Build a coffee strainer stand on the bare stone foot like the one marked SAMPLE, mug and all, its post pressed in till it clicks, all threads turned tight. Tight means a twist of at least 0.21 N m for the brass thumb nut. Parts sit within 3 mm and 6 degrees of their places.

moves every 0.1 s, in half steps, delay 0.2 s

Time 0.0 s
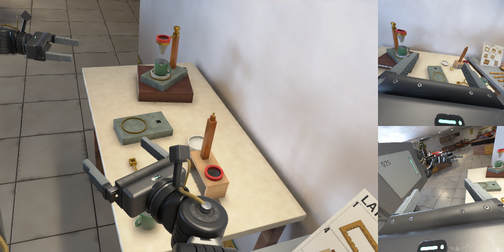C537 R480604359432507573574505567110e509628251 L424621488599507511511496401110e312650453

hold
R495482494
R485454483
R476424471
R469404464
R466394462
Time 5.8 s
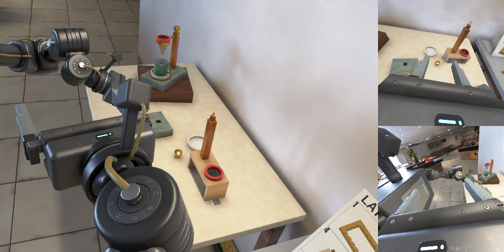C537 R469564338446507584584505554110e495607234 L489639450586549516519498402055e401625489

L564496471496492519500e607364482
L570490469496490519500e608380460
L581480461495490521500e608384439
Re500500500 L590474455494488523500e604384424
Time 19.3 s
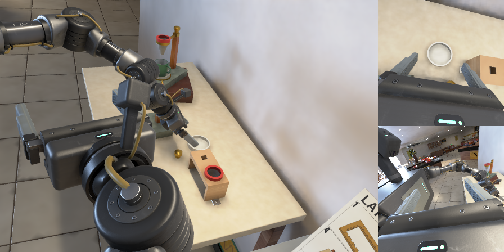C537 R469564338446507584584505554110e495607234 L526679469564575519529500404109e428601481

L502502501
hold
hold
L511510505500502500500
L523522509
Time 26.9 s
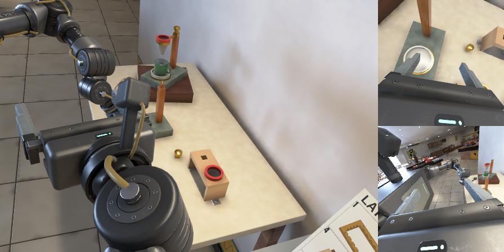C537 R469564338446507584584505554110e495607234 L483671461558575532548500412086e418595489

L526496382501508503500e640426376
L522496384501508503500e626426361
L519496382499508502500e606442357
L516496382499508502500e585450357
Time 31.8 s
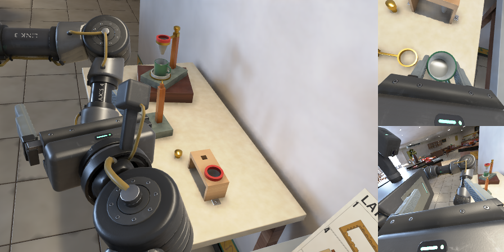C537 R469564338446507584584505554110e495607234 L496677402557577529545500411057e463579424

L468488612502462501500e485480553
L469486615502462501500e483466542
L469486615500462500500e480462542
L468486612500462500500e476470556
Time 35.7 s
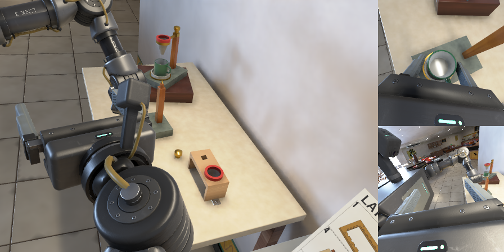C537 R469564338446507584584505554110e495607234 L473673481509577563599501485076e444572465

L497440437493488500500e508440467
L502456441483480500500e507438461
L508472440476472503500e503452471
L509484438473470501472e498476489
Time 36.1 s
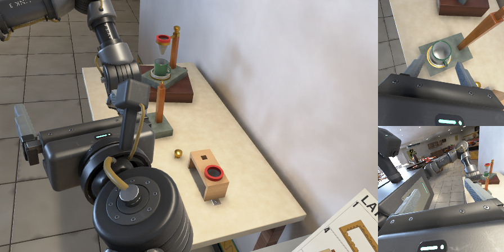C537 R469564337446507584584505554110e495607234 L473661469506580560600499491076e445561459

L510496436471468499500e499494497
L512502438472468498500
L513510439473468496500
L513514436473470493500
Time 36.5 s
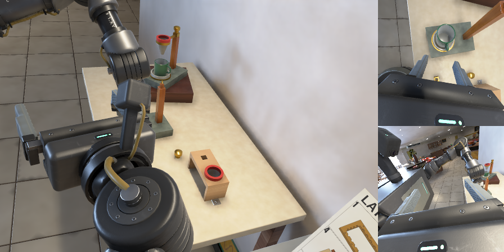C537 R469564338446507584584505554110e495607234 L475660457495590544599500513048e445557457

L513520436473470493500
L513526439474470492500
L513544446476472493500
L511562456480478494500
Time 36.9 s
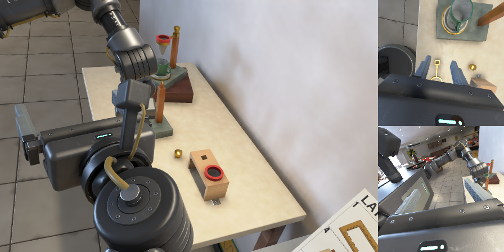C537 R469564337446507584584505554110e495607234 L477663444491596526594499533048e445562459

L504568476489486495500
L500558493e507540505
L497538501e504522501
L498522503e503512499
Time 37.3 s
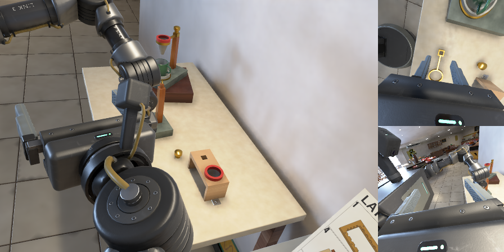C537 R469564338446507584584505554110e495607234 L478676438492598516590500544048e447572461

L499510502
hold
hold
hold
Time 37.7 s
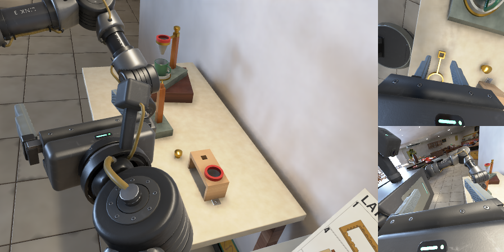C537 R469564338446507584584505554110e495607234 L478679438493598516590500543048e448573460

L499516504497500501500
L499532509
L499544512
L499544509
L497542508e496544512
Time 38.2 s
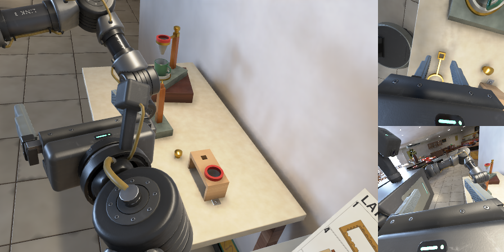C537 R469564337446507584584505554110e495607234 L478683439492599515590500543048e448578461

L497536505e497544508
L498522503
hold
hold
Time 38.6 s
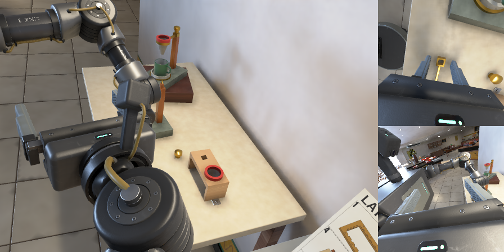C537 R469564337446507584584505554110e495608234 L478691441492599515590500544048e447585463

L500498500500500500461
hold
hold
hold
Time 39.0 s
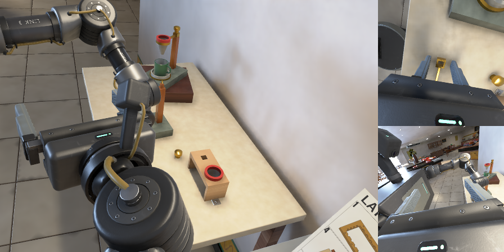C537 R469564337446507584584505554110e495607234 L478691441492599515590500543045e447585463

hold
hold
L498498499
L498484499
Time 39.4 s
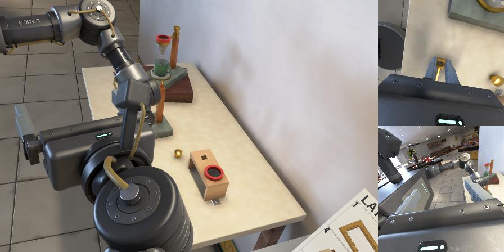C537 R469564338446507584584505554110e495607234 L478691441492599515590500543021e447585463

L500468500
L500460500
L500464500
L500478500
hold
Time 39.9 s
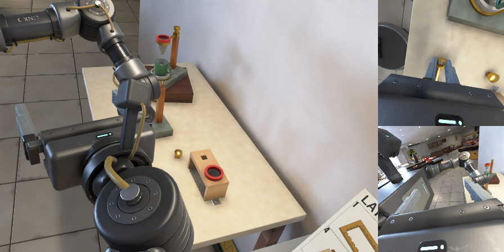C537 R469564338446507584584505554110e495607234 L478685441492599515590500543021e446580464

hold
hold
hold
L502474511500512500500
L507448525500522500500
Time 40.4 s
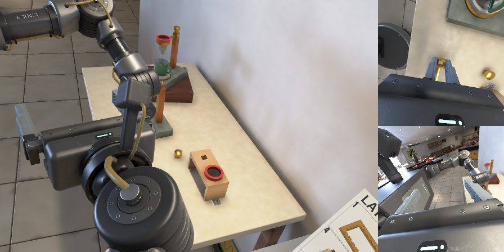C537 R469564338446507584584505554110e495607234 L478683441492599515590501543021e446580464

L513422538498532499500
L514414544498538499500
L515414549500540500500e466428518
L515424549500540500500
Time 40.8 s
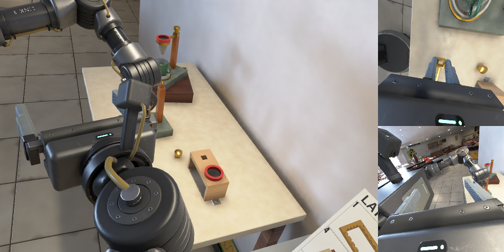C537 R469564338446507584584505554110e495607234 L479673446495599516596500528021e441570467

L516432547500542500500
L517440546500542500500
L516444547500540500500
L516446547500540500500
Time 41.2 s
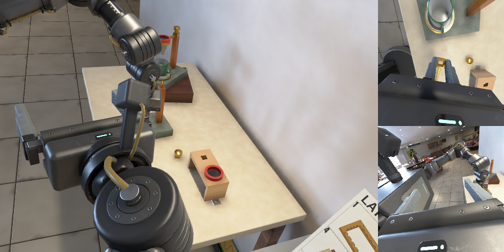C537 R469564337446507584584505554110e495607234 L483658456500599516600500499021e435559470

L516450547501540498500
L514454546501540498500
L514456546500542500500e477490516
L514458546500542500500
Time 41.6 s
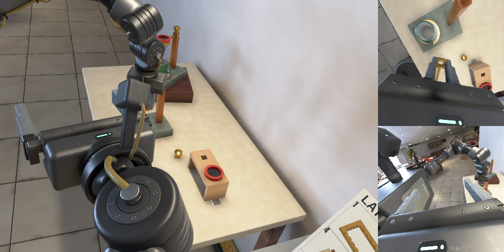C537 R469564338446507584584505554110e495607234 L486648466505599516596500471021e429553473

L516460547500542500500
L516460547500540500500
L515460545501540498500e484494509
L514462546501540498500e488500511
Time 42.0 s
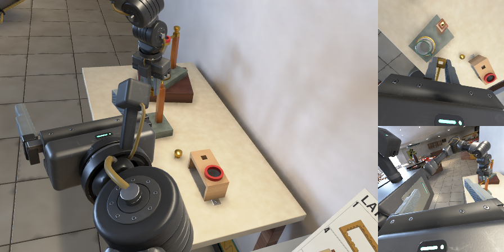C537 R469564338446507584584505554110e495607234 L489639475509599514584500445021e425551475

L514466546500542500500
L514470546500542500500
L515480545500540500500
L513494541500538500500e504514505
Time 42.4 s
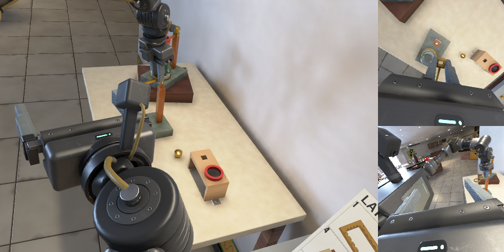C537 R469564338446507584584505554110e495607234 L492632484513599511565500424021e423550476

L509518528500528500500e504530512
L505540518500516500500e504538515
L502538508e504532512
L501524503e502522508
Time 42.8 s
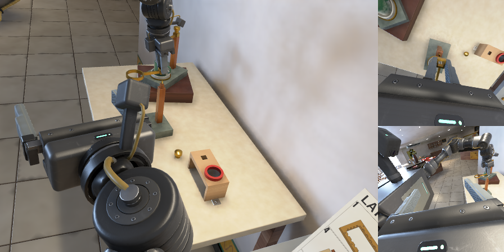C537 R469564337446507584584505554110e495607234 L495633491515599508546500411021e424554478

Le501512506
hold
hold
hold
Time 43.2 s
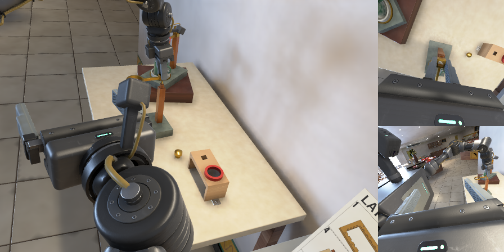C537 R469564338446507584584505554110e495607234 L495638492515599508545500410021e424557479

hold
hold
hold
hold
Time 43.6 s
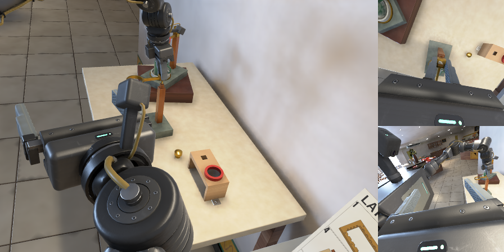C537 R469564338446507584584505554110e495607234 L495638492515599508545500410021e424558479

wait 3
L501504498502502501500
L501512498
L501518498
L500520500500502500500
L500516500
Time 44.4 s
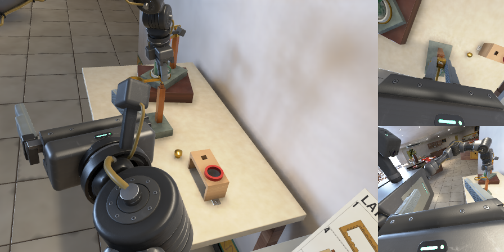C537 R469564337446507584584505554110e495607234 L495640492515599508544501410021e424559479

L498514499
L498510499
L498510499
hold
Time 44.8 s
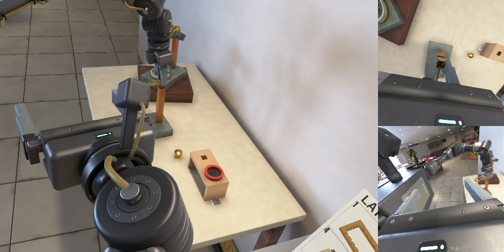C537 R469564338446507584584505554110e495607234 L495643492515598508543501410021e425560480

hold
hold
L498504499
L498510499
L498512499
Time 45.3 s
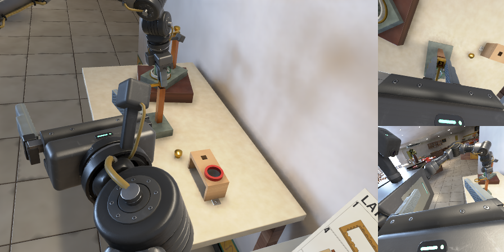C537 R469564338446507584584505554110e495607234 L495644492515598508543501410021e425561480

L500512500500500500522
hold
L498504499
hold
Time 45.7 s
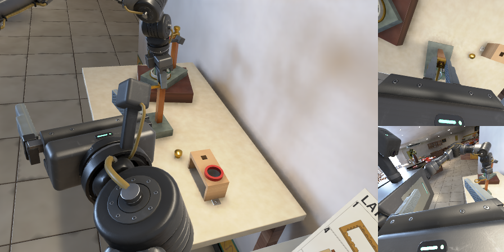C537 R469564338446507584584505554110e495607234 L495646492516598508543501410024e425562481

hold
hold
hold
L497472498
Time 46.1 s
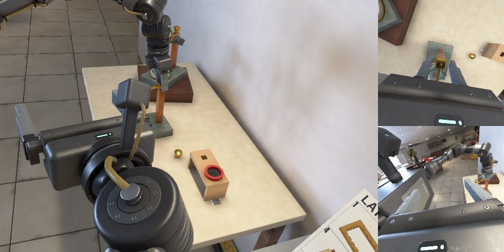C537 R469564338446507584584505554110e495607234 L495646492515598508543501410043e425562481

L492444494500500500513
L491418492500498500500
L493416485499494502500
L507444473498482503500
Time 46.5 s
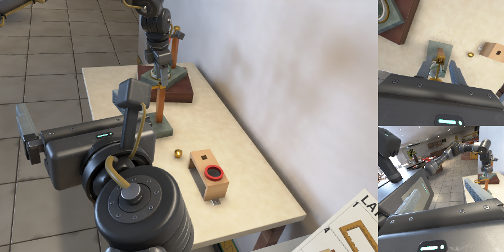C537 R469564338446507584584505554110e495607234 L494637491515598508543501410046e423557480

L521484459497472505500
L530520450495464507500
L534536448495462507500
L532546447494462505500
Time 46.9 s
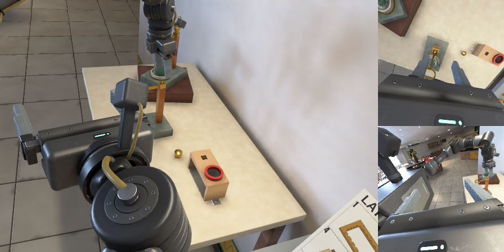C537 R469564337446507584584505554110e495607234 L497631483511599508558500419056e428555474

L532548444494462505500e554524457
L530552446494462505500e551522455
L532554447495462504500
L532562447493462503500
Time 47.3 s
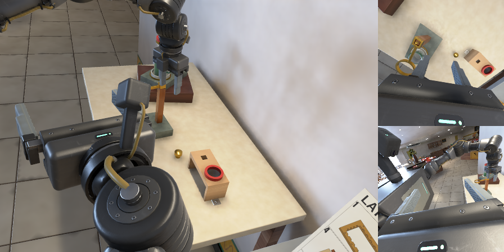C537 R469564338446507584584505554110e495607234 L503641473505600507577500437056e439560466

L532568447493464503500
L530578450493466503500
L530586450494466501500
L526592455494468501500
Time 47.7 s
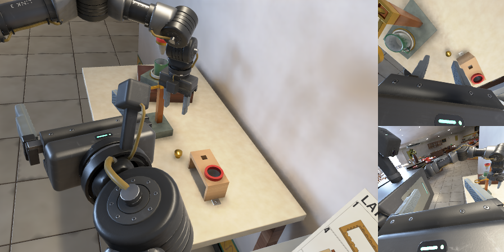C537 R469564338446507584584505554110e495607234 L510654462501600503591500459056e449571458

L523592460494472501500
L514576476497484501500
L508556489
L501534498
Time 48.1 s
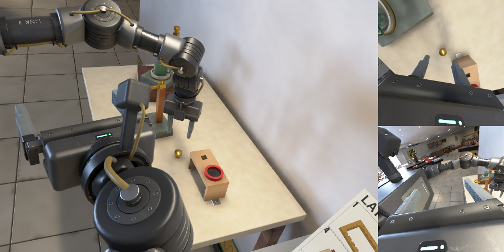C537 R469564337446507584584505554110e495607234 L514672454500600500597500476056e455585450

L500520500500500500500
L502508501
hold
hold
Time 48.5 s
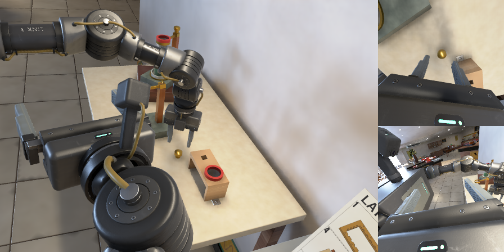C537 R469564338446507584584505554110e495607234 L514677454500600500597500477056e456588448

hold
hold
hold
L499516502
L501534503
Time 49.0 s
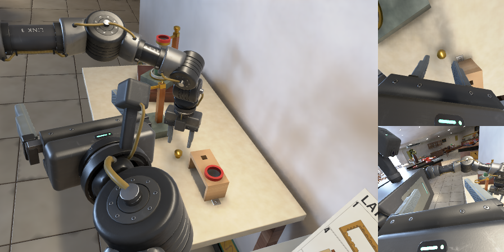C537 R469564338446507584584505554110e495607234 L514677454500600500597500477056e456589448

L501548503
L503546502
L501542498
L500536500
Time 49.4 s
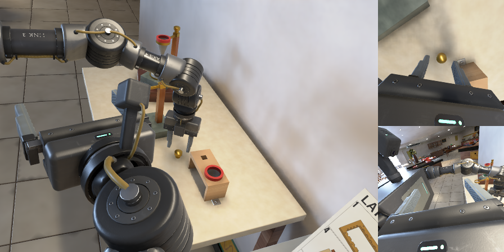C537 R469564338446507584584505554110e495607234 L515685454500600500597500477056e457595446

L500522500
hold
hold
L500498500500500500460
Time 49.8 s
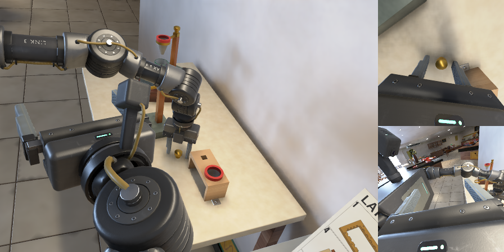C537 R469564338446507584584505554110e495607234 L515690454500600500597500477056e457599444

hold
hold
L500500500
hold
hold
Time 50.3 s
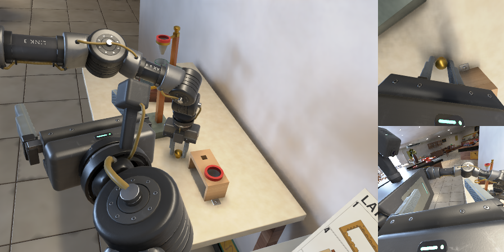C537 R469564337446507584584505554110e495607234 L515690454500600500597500476027e457598444

L500498500
L500484500
L500468500
L499460502
L498466499
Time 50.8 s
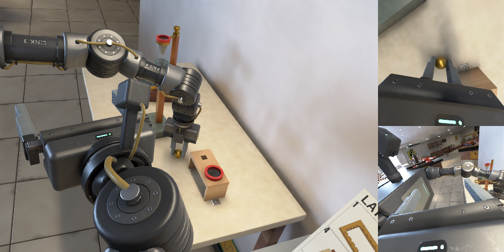C537 R469564338446507584584505554110e495607234 L515689454500600500597500476027e457598444

L497478501
hold
L500498500
hold
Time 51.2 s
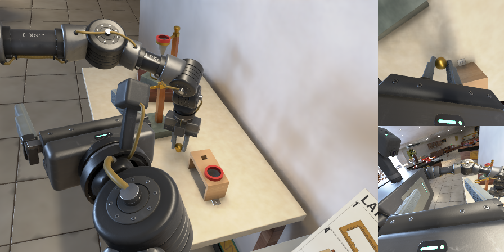C537 R469564337446507584584505554110e495607234 L514683454500600500597500477027e456593447

hold
L494470508498492499500
L489440519500484500500
L484408533501476498500
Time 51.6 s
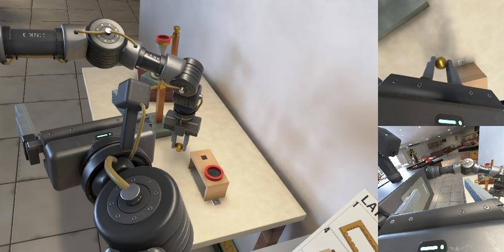C537 R469564338446507584584505554110e495607234 L515683454500600500597500477027e456592448

L478400536500472500500e473428542
L476394542500466500500e471422538
L475400543499464502500e472422527
L474406548499462502500e470426523
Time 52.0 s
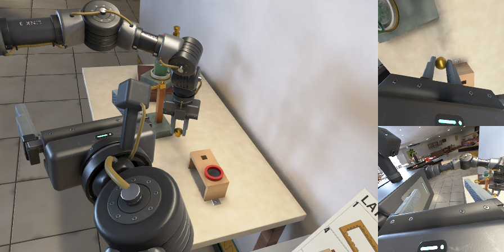C537 R469564338446507584584505554110e495607234 L511665461501600500600499494027e451578457

L470414550499460502500e470432518
L470420550500460500500e473444518
L470428550500460500500e476452513
L472438551500458500500e479458510
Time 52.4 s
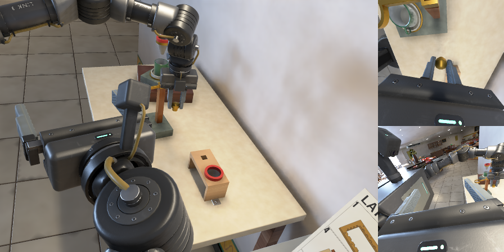C537 R469564337446507584584505554110e495607234 L507648469500600500599500517027e446567460

L473444549500458500500e481462506
L473452549500460500500e480466508
L470458550500460500500
L470468550501460503500
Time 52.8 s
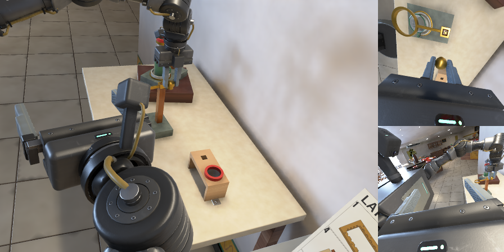C537 R469564338446507584584505554110e495607234 L501635479500600500590500544027e441558463

L474478545501464503500e489494505
L482496533500472500500e492496509
L489510519500484500500e489500512
L494520508500492500500e495508511
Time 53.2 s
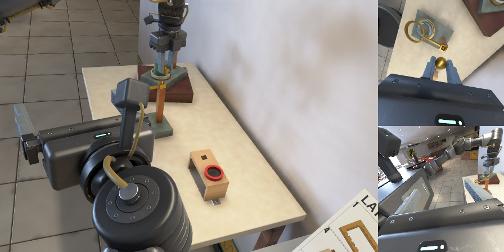C537 R469564338446507584584505554110e495607234 L495628490500600500572500569027e438554465

L499516504e500510507
L500510500
hold
hold
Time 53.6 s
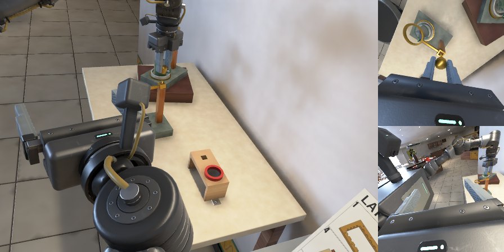C537 R469564338446507584584505554110e495607234 L495632492500600500569500573027e437556467

hold
hold
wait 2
L500508500
L500516500
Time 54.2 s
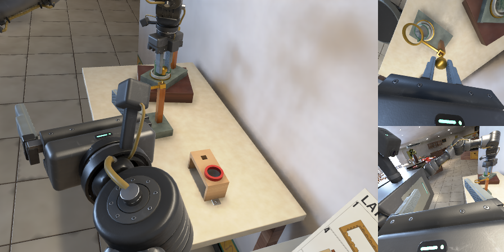C537 R469564338446507584584505554110e495607234 L495632492500600500569500573027e437556467

L500528500
L500532500
L500528500
L500518500
